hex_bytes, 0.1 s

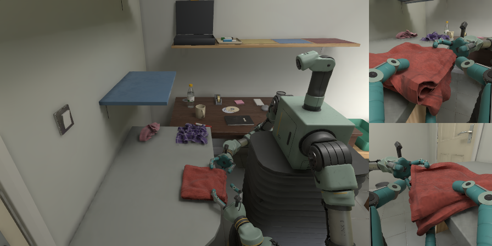R 170 755 839, -39 0 -92, -80 50 34, 84, tips 0 -53 146, 43 24 147, -41 24 146. L 161 749 697, -31 0 95, 83 -50 27, 86, tips 0 55 146, 41 -24 146, -44 -25 146. Base. Camera 1543, -1 48 88, 100 2 0

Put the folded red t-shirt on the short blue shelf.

8027FB7FC8177F28007748008168008008008008107F38008008008007E07ED7FE7498007EA8007EF80D800800800800800800800
